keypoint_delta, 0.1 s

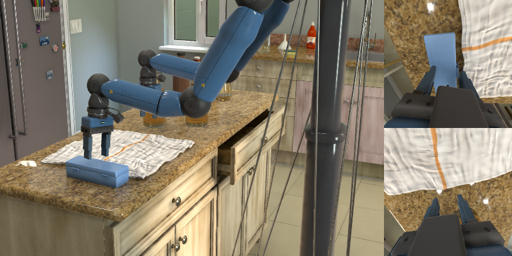R -172 573 2074, 0 100 0, -91 0 42, 46. L -308 585 1635, -7 99 -9, 69 12 72, 58. Base. Camera 1579, 0 29 96, 100 0 0

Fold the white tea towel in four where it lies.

R500500500 L491496516507497482496504533 B500500500
